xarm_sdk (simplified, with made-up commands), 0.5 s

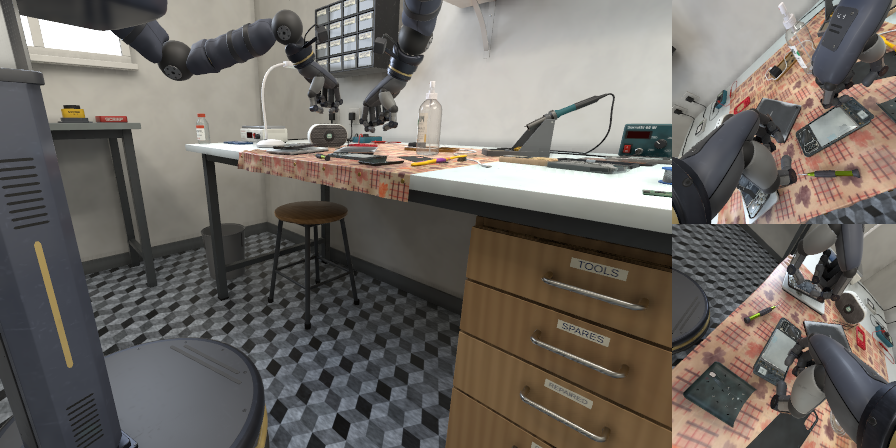R 525 -311 826, -4 -12 -99, 28 95 -13, 15, tips 17 25 106, 17 67 107, 7 43 74, -10 40 66, -21 39 60. L 523 -153 871, 0 0 -100, -96 26 0, 11, tips 17 -28 106, 18 -65 108, 6 -43 74, -10 -41 66, -21 -39 59. Base. Camera -283 -670 856, 82 49 -29, 52 -86 0
right.set_servo_cartesian([525.3, -311.2, 826.0, -172.7, -0.3, 163.7])
right.set_gripper_position(130)
right.move_thumb(17.0, 25.4, 106.1)
right.move_index(17.4, 67.1, 107.2)
right.move_middle(6.8, 43.2, 74.4)
right.move_ring(-10.2, 40.3, 66.2)
right.move_little(-21.5, 39.2, 59.7)
left.set_servo_cartesian([523.0, -153.4, 871.0, -179.9, -0.1, -105.3])
left.set_gripper_position(99)
left.move_thumb(17.2, -27.9, 106.4)
left.move_index(17.5, -64.7, 107.7)
left.move_middle(6.5, -43.4, 74.4)
left.move_ring(-9.6, -40.6, 65.6)
left.move_little(-21.3, -38.7, 59.4)
base.move(0.0, 0.0, 0.0)

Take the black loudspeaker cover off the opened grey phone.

right.set_servo_cartesian([525.6, -309.6, 798.0, -172.1, -0.5, 165.2])
right.set_gripper_position(128)
right.move_thumb(17.1, 26.0, 106.3)
right.move_index(17.4, 68.0, 107.4)
right.move_middle(6.2, 43.0, 74.8)
right.move_ring(-10.7, 40.3, 66.0)
right.move_little(-21.1, 39.7, 59.5)
left.set_servo_cartesian([522.7, -153.4, 871.3, -179.9, -0.1, -105.3])
left.set_gripper_position(83)
left.move_thumb(17.2, -29.3, 105.8)
left.move_index(17.4, -64.2, 107.4)
left.move_middle(6.4, -43.8, 74.3)
left.move_ring(-9.6, -39.6, 65.6)
left.move_little(-21.3, -39.4, 60.1)
